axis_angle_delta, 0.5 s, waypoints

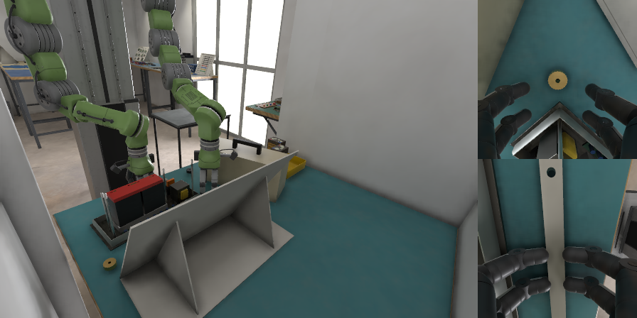R 359 -71 -3, 0 0 -100, -100 -8 0, 13, tips 18 -16 130, 18 13 130, -18 14 130, -18 -15 130. L 548 77 49, 0 0 -100, 74 -67 0, 63, tips 18 39 146, 18 -40 146, -18 -40 146, -18 40 146. Base. Camera 1054 -349 494, -59 67 -45, 72 69 7

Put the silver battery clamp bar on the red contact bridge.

right position: 0.3 -0.1 6.5; rotation: -0.23 -0.97 0.02 0.1; gripper: 0.0; thumb: 0.0 0.6 -0.3; index: 0.0 -1.0 -0.5; middle: 0.0 -1.2 -0.6; ring: 0.0 1.3 -0.7
left position: 0.0 0.0 0.0; gripper: 6.3; thumb: 0.0 0.0 0.0; index: 0.0 0.0 0.0; middle: 0.0 0.0 0.0; ring: 0.0 0.0 0.0
base: 0.0 0.0 0.0
